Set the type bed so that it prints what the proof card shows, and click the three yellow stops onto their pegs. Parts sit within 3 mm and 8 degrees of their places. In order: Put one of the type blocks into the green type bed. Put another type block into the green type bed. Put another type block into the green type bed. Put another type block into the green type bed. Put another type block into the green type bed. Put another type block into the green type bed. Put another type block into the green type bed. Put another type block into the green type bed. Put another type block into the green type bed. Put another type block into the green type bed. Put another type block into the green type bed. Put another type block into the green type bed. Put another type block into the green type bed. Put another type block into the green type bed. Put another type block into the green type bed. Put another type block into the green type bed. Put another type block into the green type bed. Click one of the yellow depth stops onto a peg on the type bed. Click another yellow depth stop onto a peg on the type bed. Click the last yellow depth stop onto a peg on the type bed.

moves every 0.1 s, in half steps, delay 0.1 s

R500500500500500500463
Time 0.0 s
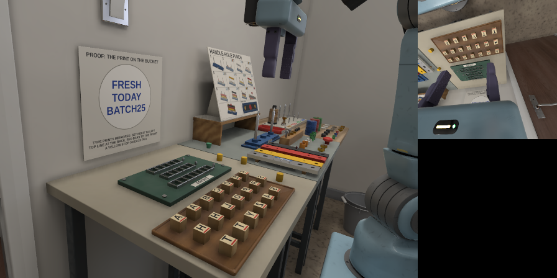C515 R520501340500600500446500416072e595462369

R501502504
R502506512
R501512523500510500500
R502518534500524500500
R504524549500534500500
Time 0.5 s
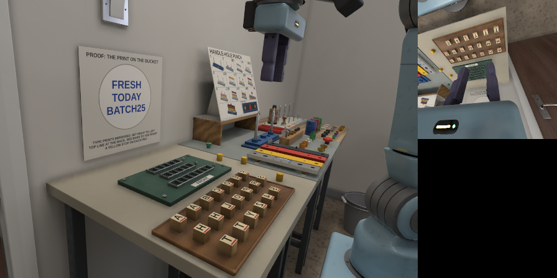C515 R520503344500600500442500419035e596462369

R504530561500536500500
R504538571500536500500
R505542579500536500500
R506542580500536500500
R505542579500536500500
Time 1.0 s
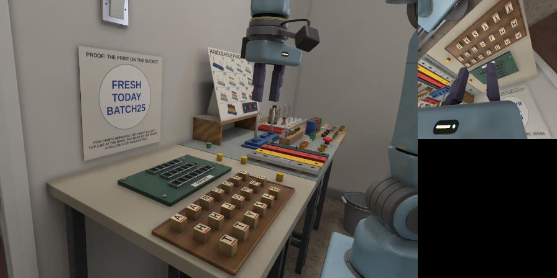C515 R521513362500600500418500443035e602461371

R505544579500536500500
R506546580502536499500
R505546579502536499500
R505548576500536500500
R504550574501536502500
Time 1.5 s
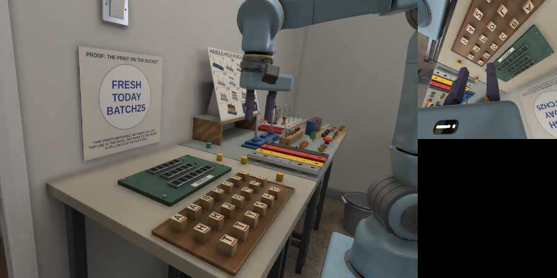C515 R523525384500600500404500473035e603461373

R505550573500536500500
R504552571500536500500
R505556573500538500500
R504560569502536499500
R503562564502536499500
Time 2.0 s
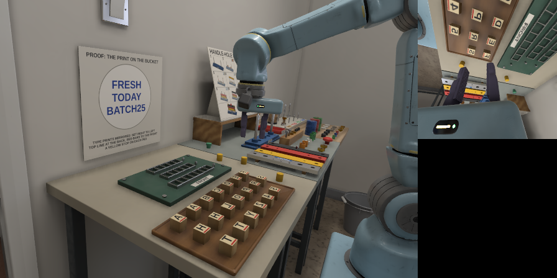C515 R524540403500600500400500508035e597462377

R504564556501536502500
R504566546501536502500
R503560532500536500500
R501552517500536500500
R501536507500530500500
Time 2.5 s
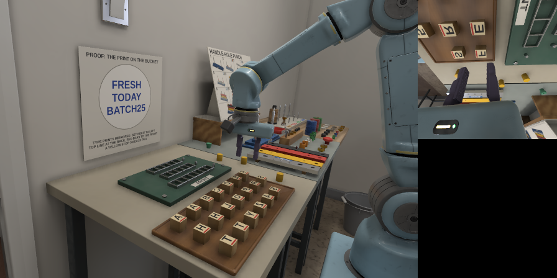C515 R525557416500600500409500541035e587464382

R501522502500522500500
R500512500500512500500
R500506500
R498504501500502500500
hold
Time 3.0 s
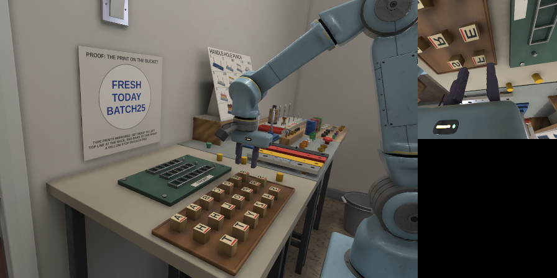C515 R525562416500600500415500553035e584465383

hold
R500506497
R500512497
R502516499
R500520500
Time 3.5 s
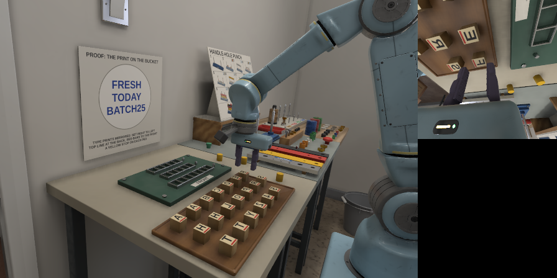C515 R525563416500600500416500554035e583465384

R502524499
R502524499
R502516499
R502512499
hold
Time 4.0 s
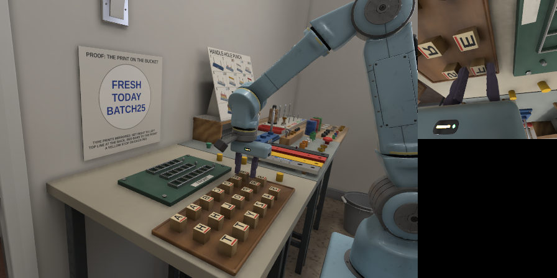C515 R525569416500600500416500554035e580466385

hold
hold
R500500500501500502486
hold
hold
hold
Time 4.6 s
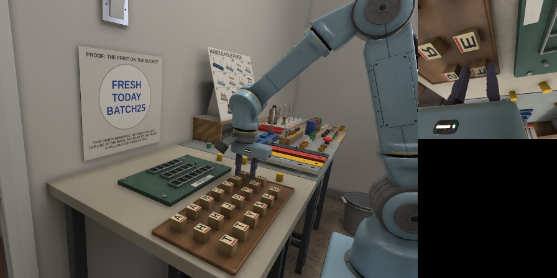C515 R525569415499600501416499554027e580466385

hold
hold
R500500500500500500497
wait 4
R500490500
R500478500
R493462504
R479454506
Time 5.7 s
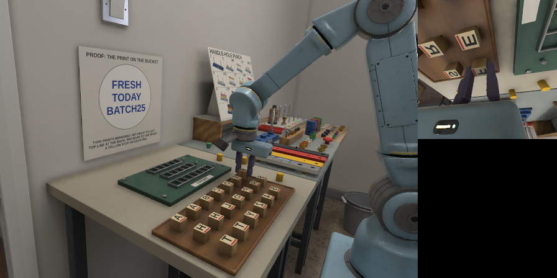C515 R525567415499600501416499554023e582466384

R450458518
R423470529
R405486536
R398494537
R392500539
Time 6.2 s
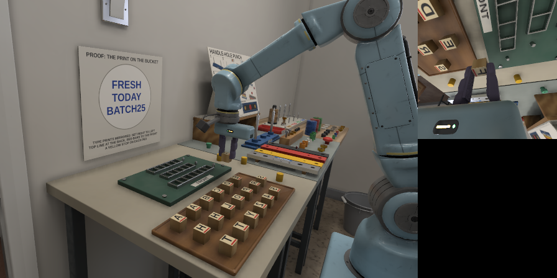C515 R510557421499600500416499554023e574469387

R394502540500500500500
R399504538
R409506533
R429510527
R445514521
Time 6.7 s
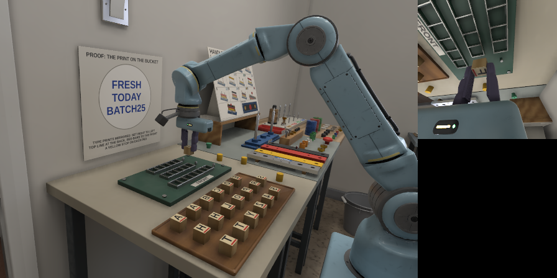C515 R483558431500600500416500554023e552482395

R470516511
R491516505
R500512500
R500508500
hold
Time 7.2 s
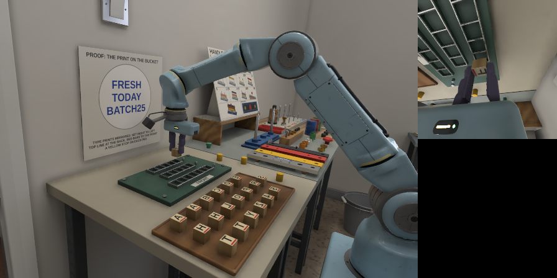C515 R476561434500600500416500554023e545488398

R500500500500502500500
hold
hold
R502508499
R502514499500502500500
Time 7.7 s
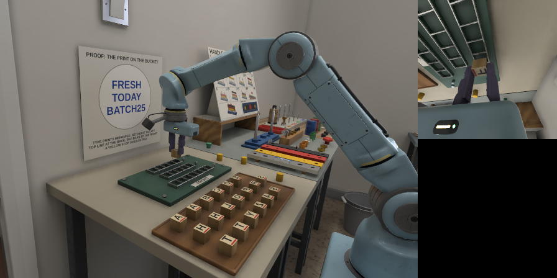C515 R476562434500600500416499555023e545488398

R502518499
R500518500
R500516500
R500512500
R500506500
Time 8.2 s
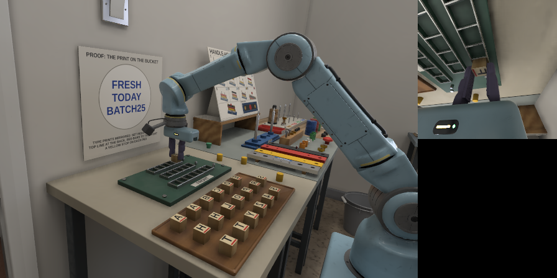C515 R476566434500600500417500555023e544489398

hold
hold
R500500500500500500512
hold
hold
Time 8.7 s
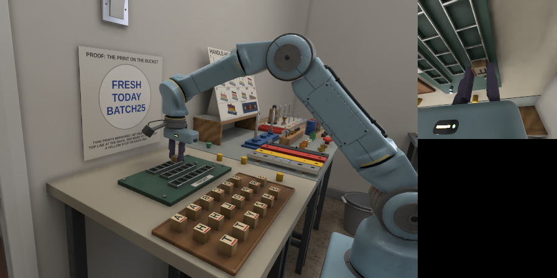C515 R476567434500600500417499555024e544489398

hold
hold
R498496501
R498492501
R498480501
R503470497
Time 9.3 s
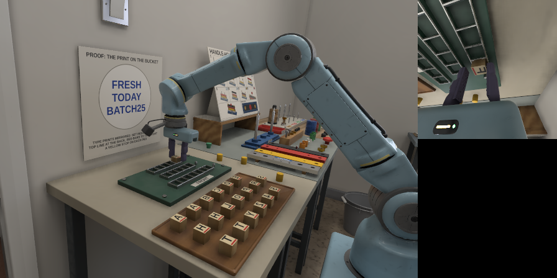C515 R476566434500600500417500555035e544489398

R524468483
R549474468
R569484454
R578492450
R581496447
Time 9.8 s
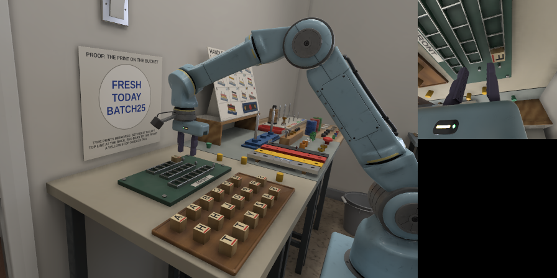C515 R485560428499600501417499555035e553481393

R584498444500498500500
R582500446
R581500447
R581500447
R581498447
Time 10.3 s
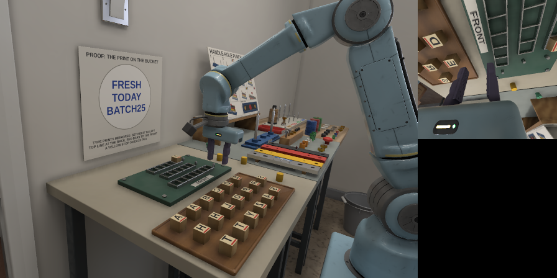C515 R507559413499600501416498555035e573469384

R579500448499498498500
R570502453
R553508464
R538512474
R520516486
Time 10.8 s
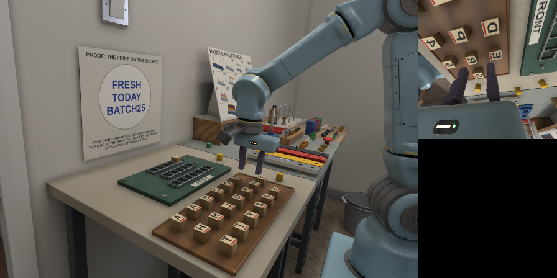C515 R525560401499600500416499554035e590463378

R507516496
R500512500
R500506500
hold
hold
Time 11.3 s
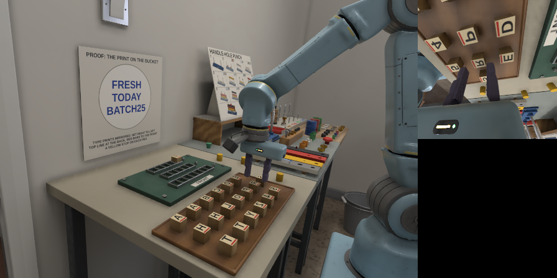C515 R529563399499600500416499554035e591463377

hold
R502508499
R503516497502498499500
R503522497
R503522497
R503518500
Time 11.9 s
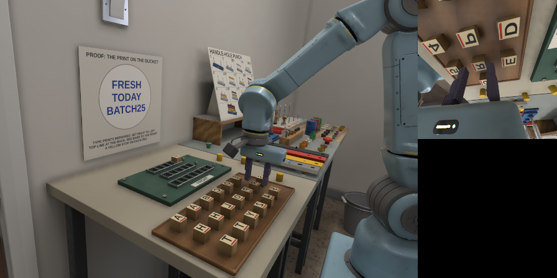C515 R530566398500600501415500553035e589463378

R503512500
hold
hold
R500500500500500500486
hold
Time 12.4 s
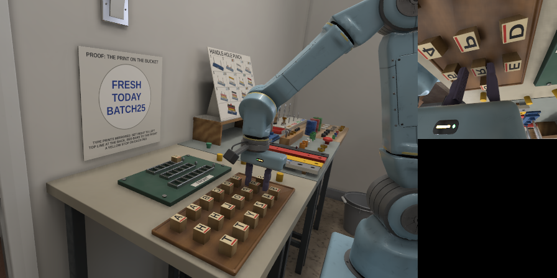C515 R530569398500600501415499553035e587464378

hold
hold
R500500500500500500497
hold
hold
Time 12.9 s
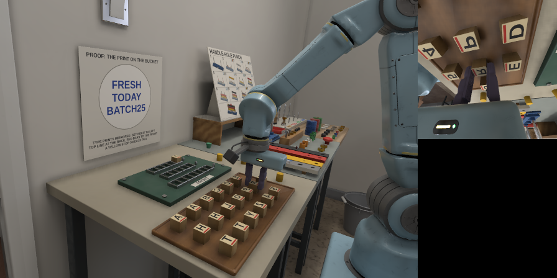C515 R530569398500600501415500553023e587464378

R500492500
R499480498
R496466501
R488458507
R467458519
R442462530
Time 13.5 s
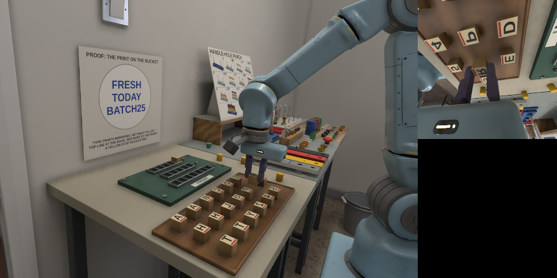C515 R529563399500600501415499553023e591463377

R424478539
R417492544500502500500
R414500547
R415500544
R413500545
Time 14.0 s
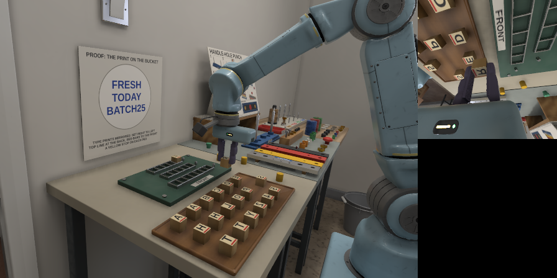C515 R509557409500600501416500554023e575468382

R414502547
R414502547500502500500
R416502543
R418502541
R426506539
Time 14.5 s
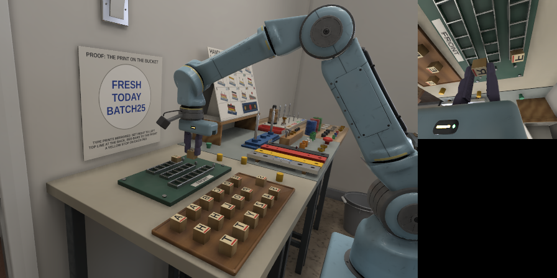C515 R486557421501600500416500555023e555479390

R443510531
R460516520
R479518509
R494516502
R500510500
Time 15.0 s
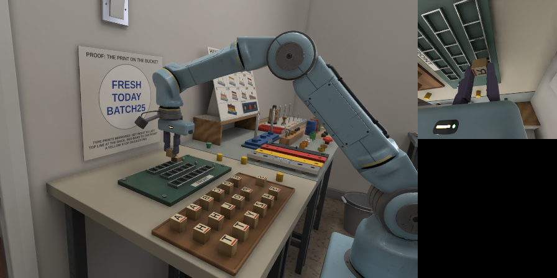C515 R472560428501600501416500555023e543489395

hold
R500502500
hold
hold
R501508502
R501516502
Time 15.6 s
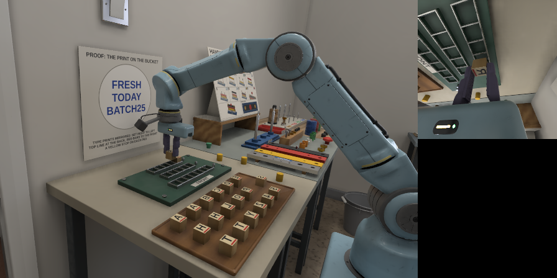C515 R472562429500600501416500555023e543489395

R501520502
R500518500
R500516500
R500512500
R500506500
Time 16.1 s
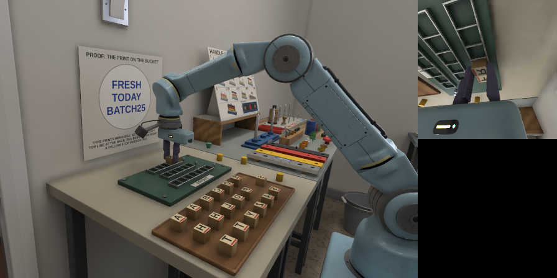C515 R473566429500600501416500555023e542490395

R500502500
hold
hold
R500500500500500500512
hold
hold
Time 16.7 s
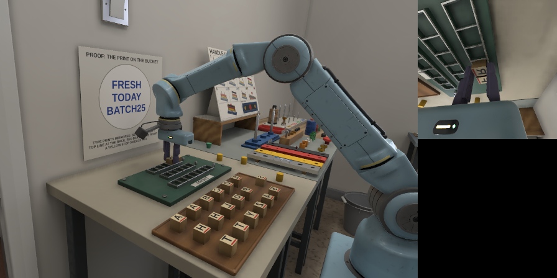C515 R473567429500600501416500555027e542490396

hold
R498498501
R498494501
R498486501
R500474500
